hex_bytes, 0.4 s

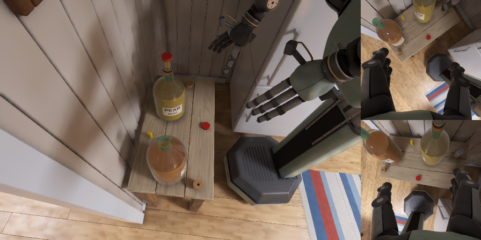R 157 481 579, -47 88 -12, -12 7 99, 126, tips 0 -75 145, 23 74 147, 0 74 147, -23 74 147. L 249 387 317, -33 90 29, 72 4 70, 126, tips 0 76 145, 23 -74 147, 0 -74 147, -23 -74 147. Base. Camera 888, 0 85 53, 100 0 0

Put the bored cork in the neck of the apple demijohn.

7F37F57E98008008000008008008008008008008008008008008008007F180C7EA80080080000080080080080080080080080080080080080087F7F381C
